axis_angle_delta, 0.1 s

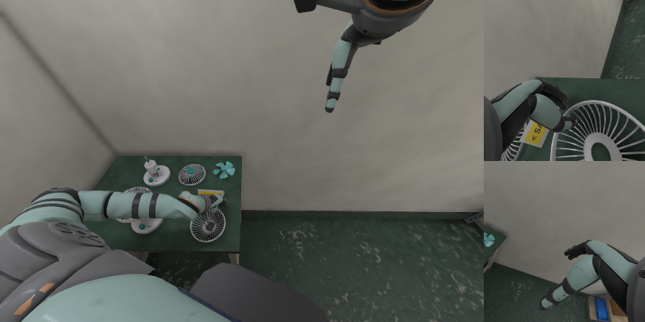R 405 -3 531, 0 0 -100, 100 0 0, 81, tips 13 -10 103, 18 89 104, 3 90 105. L 337 243 36, 0 0 -100, -98 19 0, 24, tips 13 -21 104, 18 -58 105, 3 -57 105. Base. Camera 89 32 665, 62 26 -74, 38 -93 -2

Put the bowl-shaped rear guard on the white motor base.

right position: 0.0 0.0 0.0
left position: 0.0 0.0 0.0; gripper: 1.6; thumb: 0.0 -0.4 0.0; index: 0.0 0.4 0.0; middle: 0.0 0.4 0.0
base: 0.0 0.0 0.0
